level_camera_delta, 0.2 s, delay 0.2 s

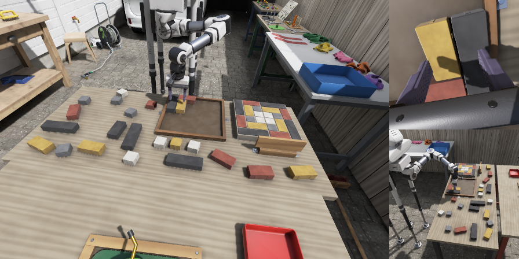R -59 533 823, -1 100 0, -100 -1 9, 64. Base. Camera 1405, 4 68 74, 100 -6 0

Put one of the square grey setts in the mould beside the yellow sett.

R403492509501501501500
